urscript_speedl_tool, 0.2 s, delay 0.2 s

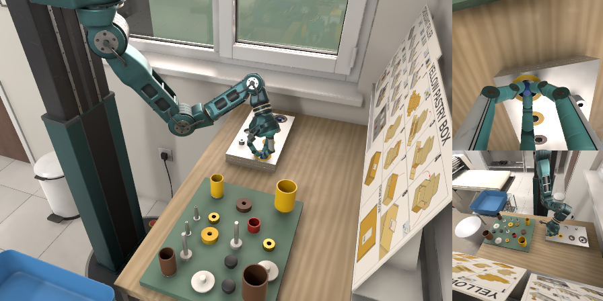R 120 755 958, 0 100 0, -48 0 88, 11, tips 0 -14 152, 11 6 152, -12 7 152. Base. Camera 810, 0 61 79, 100 1 0

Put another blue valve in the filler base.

speedl(in_tool([-0.006, -0.003, -0.050, 0.00, 0.00, 0.02]), a=5)
rq_move(226)
set_thumb([0.000, -0.005, -0.001])
set_index([0.005, 0.004, -0.001])
set_middle([-0.005, 0.005, -0.003])
set_base([0.000, 0.000, 0.00])
